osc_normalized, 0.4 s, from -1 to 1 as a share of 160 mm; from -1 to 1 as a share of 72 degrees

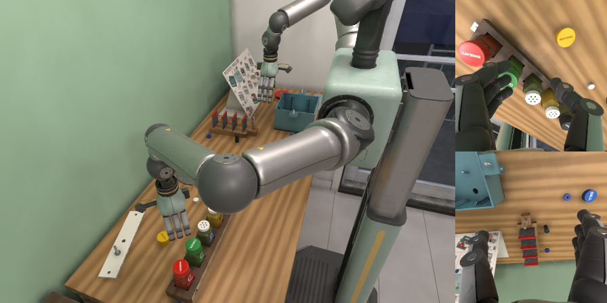R 401 -335 269, 1 0 -100, 0 100 0, 126, tips 0 -75 145, 23 74 147, 0 74 147, -23 74 147. L 481 398 160, -1 0 -100, 66 -75 -1, 58, tips 0 38 144, 23 -37 146, 0 -38 146, -23 -36 146. Base. Camera 93 856 859, 33 -73 -60, -93 -37 -5

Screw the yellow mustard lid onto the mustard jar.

[-0.002, -0.001, 0.000, 0.000, 0.000, 0.000, -1.00, 0.000, 0.000, 0.000, 0.000, 0.000, 0.000, 0.000, 0.000, 0.000, 0.000, 0.000, 0.000, 0.276, -0.080, -0.040, 0.003, -0.003, 0.589, 0.08, 0.000, 0.000, 0.000, 0.000, 0.000, 0.000, 0.000, 0.000, 0.000, 0.000, 0.000, 0.000, 0.000, 0.000, 0.000]
